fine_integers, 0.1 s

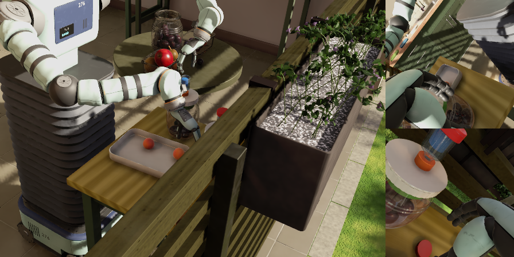R 636 -107 143, -1 0 -100, 97 -24 -1, 66, tips 13 0 105, 18 78 105, 4 78 105. L 433 216 205, 0 0 -100, 23 97 0, 50, tips 12 -8 105, 18 -70 105, 4 -71 106. Base. Camera 1127 -1040 939, -37 73 -58, 86 50 8
63568,-10735,14296,-24658,-19332,74,6586,1257,-12,10463,1768,7833,10541,387,7833,10529,43299,21611,20533,-3614,-31192,64,4989,1245,-807,10456,1789,-7047,10546,379,-7067,10553,0,0,0

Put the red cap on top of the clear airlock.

65219,-13240,10121,-26092,-17498,73,6585,1264,-5,10466,1763,7851,10538,392,7851,10530,43310,21632,20509,-3615,-31186,55,4983,1224,-799,10455,1781,-6971,10566,383,-7086,10555,9,-12,-1
